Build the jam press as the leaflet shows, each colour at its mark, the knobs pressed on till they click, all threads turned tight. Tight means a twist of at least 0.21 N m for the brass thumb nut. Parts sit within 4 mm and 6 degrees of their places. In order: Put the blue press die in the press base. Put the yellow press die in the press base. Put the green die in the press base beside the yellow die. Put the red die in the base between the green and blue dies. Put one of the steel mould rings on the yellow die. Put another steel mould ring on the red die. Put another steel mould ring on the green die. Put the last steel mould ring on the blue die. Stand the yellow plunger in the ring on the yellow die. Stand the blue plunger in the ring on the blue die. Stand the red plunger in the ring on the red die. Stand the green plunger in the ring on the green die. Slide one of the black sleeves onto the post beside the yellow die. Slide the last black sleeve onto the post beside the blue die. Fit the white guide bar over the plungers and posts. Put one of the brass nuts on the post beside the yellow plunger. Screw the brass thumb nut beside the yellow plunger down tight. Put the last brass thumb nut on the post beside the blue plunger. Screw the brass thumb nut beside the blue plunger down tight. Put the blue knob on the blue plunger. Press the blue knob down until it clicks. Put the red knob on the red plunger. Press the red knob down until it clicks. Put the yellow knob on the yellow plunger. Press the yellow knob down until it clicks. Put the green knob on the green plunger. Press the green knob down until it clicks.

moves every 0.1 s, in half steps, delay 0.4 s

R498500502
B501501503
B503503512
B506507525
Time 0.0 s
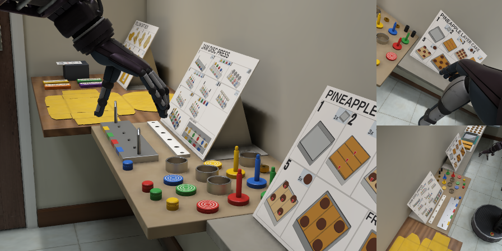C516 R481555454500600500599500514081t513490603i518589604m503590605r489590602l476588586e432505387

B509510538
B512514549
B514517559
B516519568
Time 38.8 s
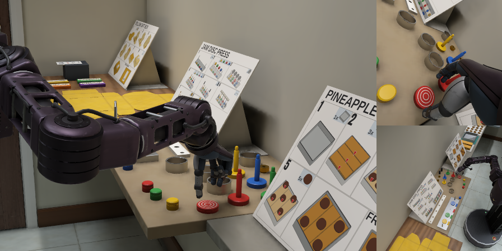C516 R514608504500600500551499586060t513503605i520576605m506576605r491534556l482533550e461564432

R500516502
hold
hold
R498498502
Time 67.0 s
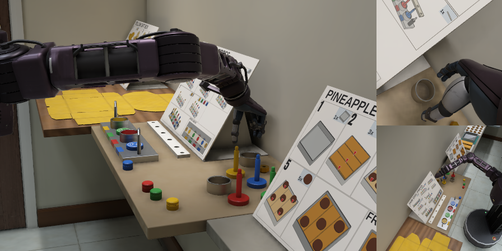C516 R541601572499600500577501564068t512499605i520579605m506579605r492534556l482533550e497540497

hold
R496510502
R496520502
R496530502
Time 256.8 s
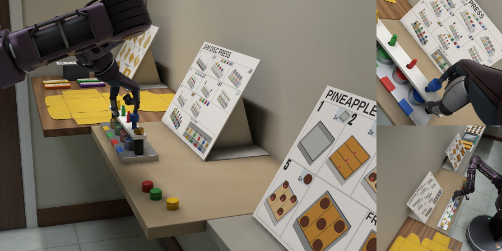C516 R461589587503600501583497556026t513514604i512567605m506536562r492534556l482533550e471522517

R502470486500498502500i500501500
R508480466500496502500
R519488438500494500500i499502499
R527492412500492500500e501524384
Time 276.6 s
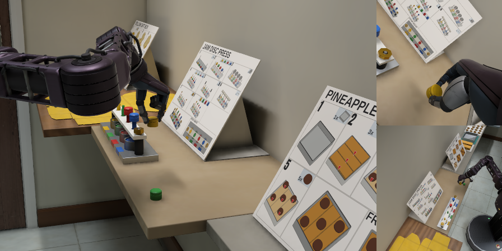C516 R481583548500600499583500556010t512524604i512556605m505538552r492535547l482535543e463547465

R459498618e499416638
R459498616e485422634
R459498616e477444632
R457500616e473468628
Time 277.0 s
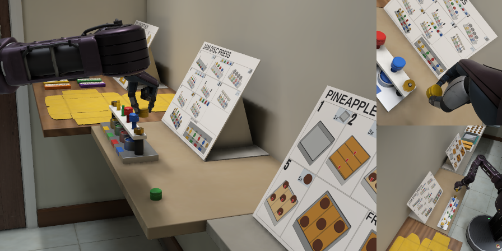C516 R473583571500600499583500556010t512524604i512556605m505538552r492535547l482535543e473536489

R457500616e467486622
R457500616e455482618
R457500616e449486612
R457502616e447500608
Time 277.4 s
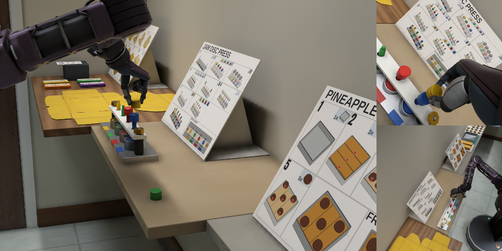C516 R466583594500600499583500556010t512524604i513556605m505538552r492535547l482535543e471521516

R459504616e447520604
R461508612e445530596
R463512604e443536587
R469518580
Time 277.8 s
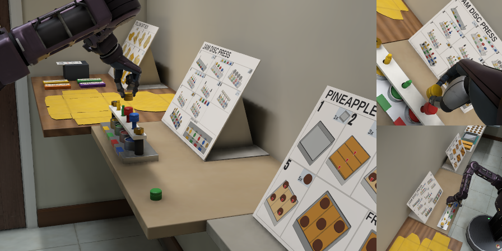C516 R458583616500600499583500556010t512524604i513556605m505538552r492535547l482535543e463517540

R478522550
R490522522
R496512508
hold
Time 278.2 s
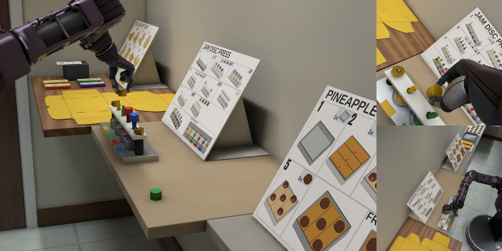C516 R451585637500600499583500556010t512524604i513556605m505538552r492535547l482535543e452522559

hold
hold
hold
hold
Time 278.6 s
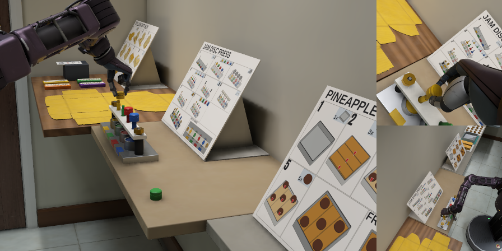C516 R450589642500600500583500556010t512524604i513556605m505538552r492535547l482535543e448526565

R498500496
hold
R498498496
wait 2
Rt503524491r499501500
R496500498
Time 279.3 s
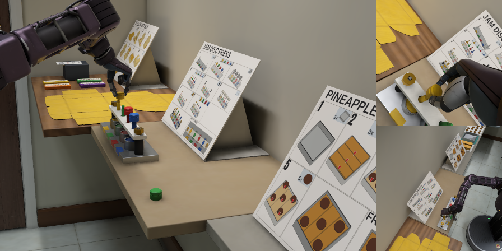C516 R449589641500600500583500556010t512524604i513556605m505538552r492535547l482535543e448526565

R492500498
R492502498
R494502498
R496506498
R498508498
R498510500
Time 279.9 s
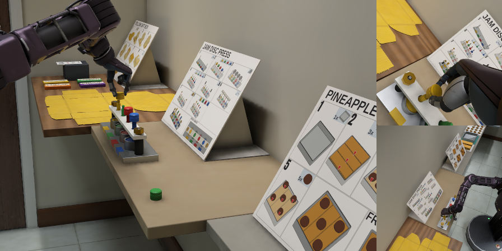C516 R449589641500600500583500556010t512524604i513556605m505538552r491536547l482535543e448526564

R496514500
R496516500
hold
hold
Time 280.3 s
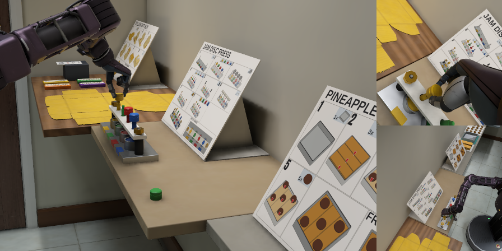C516 R449590641500600500583500556010t512524604i513556605m505538552r491536547l482535543e448527565

Rt504525491
hold
Rt503519493i503481493
Rt500507498i501493498
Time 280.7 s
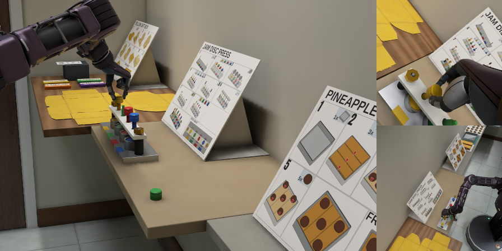C516 R449592641500600500583500556010t512524604i513556605m505538552r491536547l482535543e448528565

R498498500t499499500i500501500
Rt499497500i500503500
R498494500t499496500i500505500
R496484498t500490500i500509500m500499504r500500501l500499501
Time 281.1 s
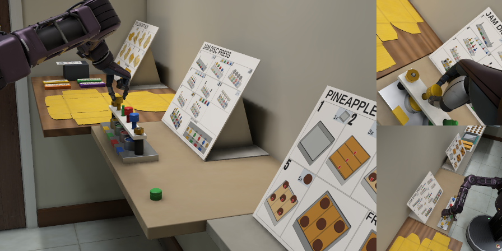C516 R449592641500600500583500556011t513524604i513556605m505538552r491536547l482535543e448528565

R492474496t500492500i500506500m500498506r500498505l500498505
R484474490t501495500m500499507r500499504l500499504
R478480486m500500505
R474492484m500500504r500500502l501500501e496482496
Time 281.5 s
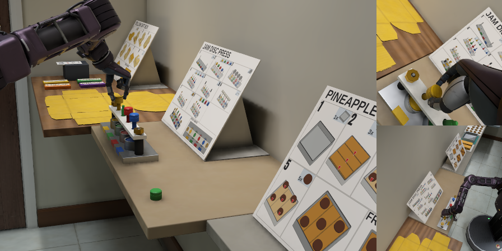C516 R449592641500600500583500556016t512520604i513559605m505538552r491536547l482535543e448528565

R476500484l501500501
R482510490t500501500r500500502l500500501
R490518494r500500502l500500501
R496524498l500500501
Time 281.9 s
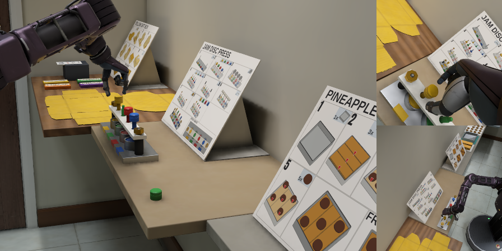C516 R446587639500600500583500556025t513513604i513565605m505536560r491535552l481533547e448525564

R498526498l500500501
R498526498r500500501
R498524500i500499501l501500501
Rr500499501
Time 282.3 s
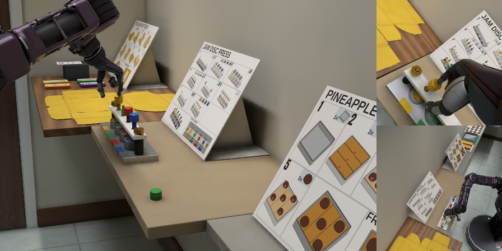C516 R443589638500600500583500556025t513513604i513565605m505536562r491534554l482533548e448524564

hold
hold
R500516500i501498501
R500508500
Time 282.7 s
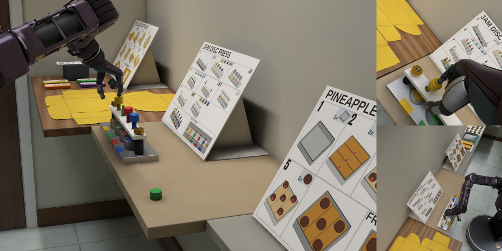C516 R443589637502600502583497556025t513514604i512566604m505536562r491534555l482533549e448524564

R500498500i501498501
R498486498
R498476498i500499501
R500468494
R506474476i500501499
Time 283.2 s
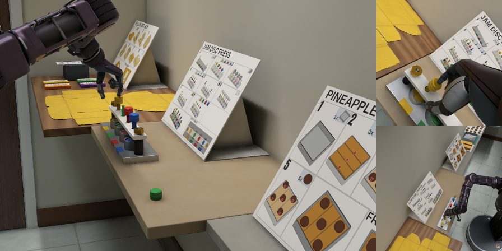C516 R443589638502600501583498556024t513514604i513565605m505536562r491534556l482533550e448524564

R512482456i500501499e524474462
R523490428500498500500e539470440
R531494406500496500500e551472422
R535496392e557478407
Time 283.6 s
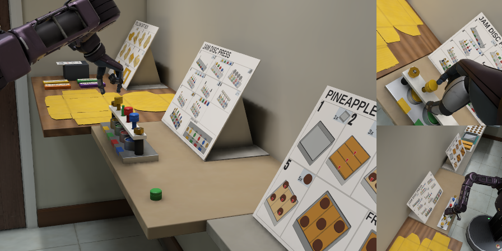C516 R444585637500600500583500556024t513514604i513564606m505536562r491534556l482533550e448523563

R537496388498496500500e553484400
R537498386498496500500e549490392
R537498384498494500500e545496386
R537498386e541502380
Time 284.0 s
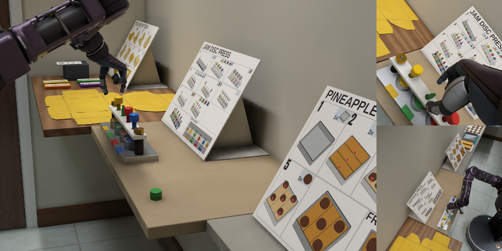C516 R449583623500600500582499557024t513514604i513565605m505536562r491534556l482533550e455517552

R537500386498496500500e533510378
R539500386498496500500e525516370
R539500384498496500500
R537498386498496500500
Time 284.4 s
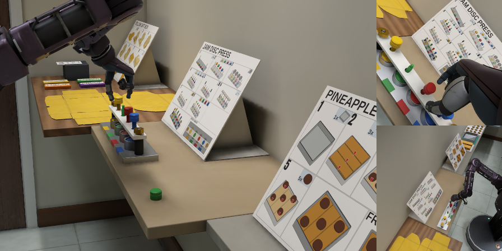C516 R456583601500600500580499560024t513514604i513565605m505536562r491534556l482533550e465515532

R537498386498496500500
R537498388
R537500390498496500500
R537500390498496500500
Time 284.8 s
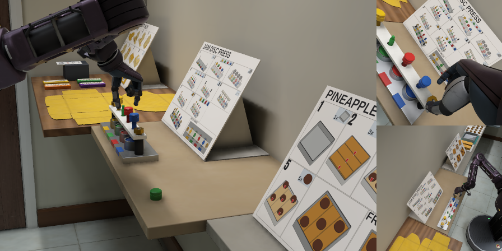C516 R464583579500600500578500562024t513514604i513565605m505536562r491534556l482533550e470518507

R537502390500494500500
R539506388e431628387
R539512386498496500500e419602405
R539522388e411564411
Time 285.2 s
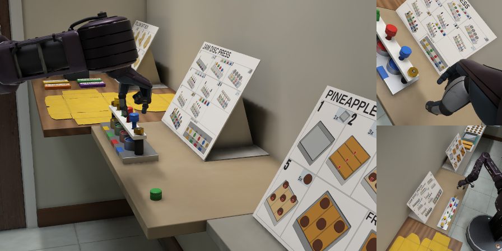C516 R471582557500600500577500564024t513514604i513565605m505536562r491534556l482533550e468532479

R535534398498496498500e411538427
R533552412498496498500e417520437
R527566426e428516453
R518576448498498500500e446516468
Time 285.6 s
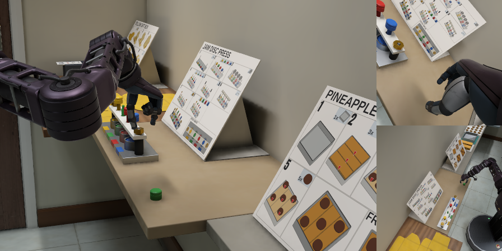C516 R478584536500600501575500567024t513514604i513565605m505536562r491534556l482533550e456555457

R512578468e464518482
R504566486500498500500e480508490
R502548494500498500500e490504496
R500524500
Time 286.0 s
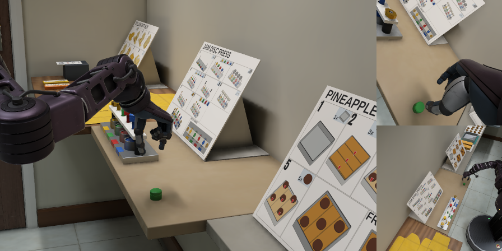C516 R484594519500600500573500568024t513514604i513565605m505536562r491534556l482533550e440561444

R500508502
hold
hold
hold
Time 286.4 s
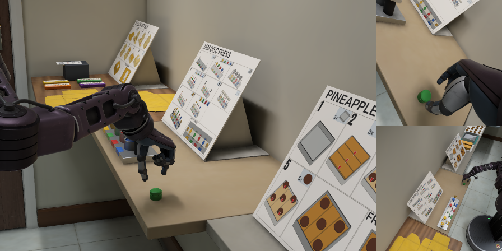C516 R485606516500600500572500569024t513514604i513565605m505536562r491534556l482533550e435563442

hold
R500500504
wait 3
R500510502
R502522502
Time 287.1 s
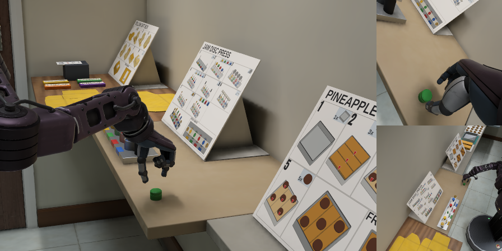C516 R485607516500600500572500569024t513514604i513565605m505536562r491534556l482533550e435563442

R502534502
R500538504
R498534504
R498526502
R500514500
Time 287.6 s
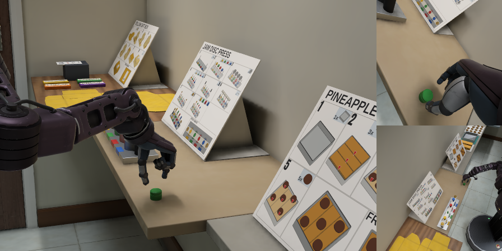C516 R486609516500600500572500569024t513514604i513565605m505536562r491534556l482533550e436563442

R500506502
hold
hold
hold
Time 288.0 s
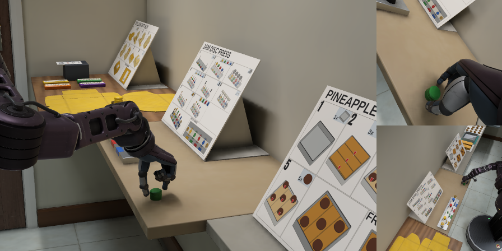C516 R486615517500600500572500569024t513514604i513565605m505536562r491534556l482533550e436563443

Rt500505500i500495500
hold
Ri500495500
Rt500504500i500495500
Ri500495500
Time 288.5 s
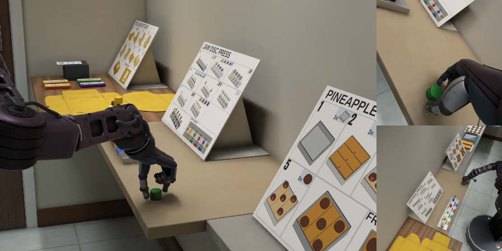C516 R486616517500600500572500569024t513514604i513565605m505536562r491534556l482533550e436563443

Rt500504500i500495500
Rt500504500i500495500
Rt500504499i500495499
Rt501514496i502486495m500500498r500500498l500500499
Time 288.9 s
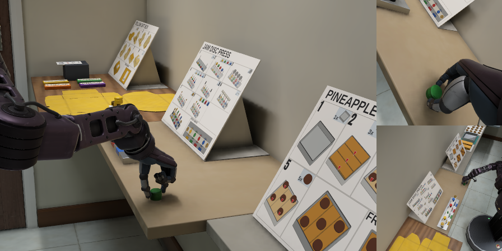C516 R486616517500600500572500569015t513519604i513558605m505536562r491534556l482533550e436563443

R498500500t502523492i504477490m500500497l500500498
R498490502t503526490i504476489r500500497e496506498
R498476502i501476490m500500497l501500498e496504498
R500452506r500500498l501500498e500500500
R498428508t506525491m500500497r500500498e504490500
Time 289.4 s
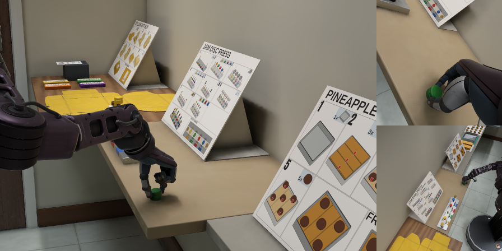C516 R486616517500600500572500569011t513521604i514555605m505536561r491534555l482533549e436563443

R494410520r500500498l500500498e516490508
R490402532498502500500e530486514
R486408548t502525491m500500498r500500498l500500498
R483418562500502500500e560460537
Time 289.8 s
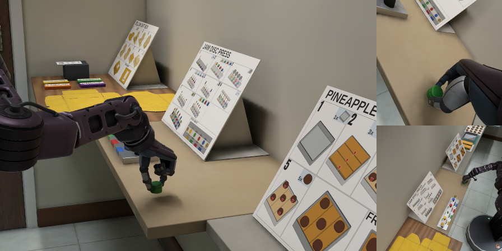C516 R486610517500600500572500569010t512523604i513555605m505536558r492533552l483533547e436563442

R477438578500502500500
R473452592m500501498r500501498l500501499
R469468604500502500500
R469480612500502500500
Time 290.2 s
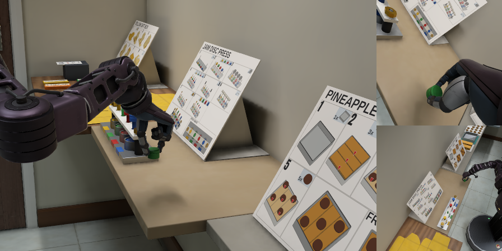C516 R484592523500600500573500568010t514523604i513554605m505536555r492533550l482533545e441560445

R467490614
R467496616500502500500
R465500612e557452617
R465500614502502500500t500524491m500501500r500501499l500501499e545442620
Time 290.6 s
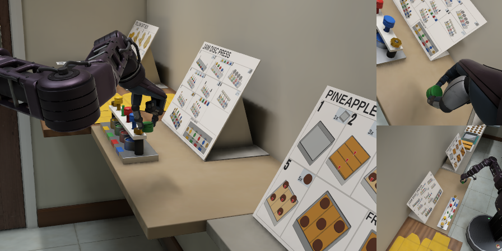C516 R479583541500600500574500567011t514523604i513555605m505537553r492534548l482534543e456551456

R465498614502502500500e529428626
R465500612e513422630
R467500612500502500500e501428630
R467498612r500501500e493446626
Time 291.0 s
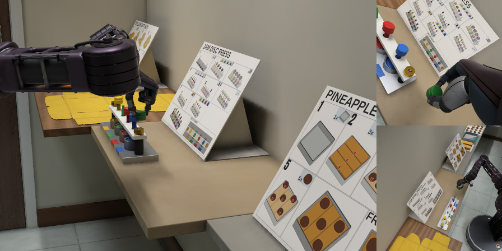C516 R473583563500600499575501566011t514523604i513555605m505537553r492534548l482534543e470542478

R465498612502504500500e481452628
R465500612e473466624
R465502612502502498500e469480618
R465506610e467500612
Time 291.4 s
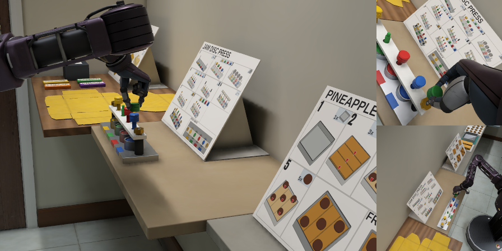C516 R467583584500600499576501565011t512523604i513555605m505538553r492535547l482535542e473528503

R467508604500502500500e465508604
R469514596e465516592
R475518574e471520570
R484522546e482520546
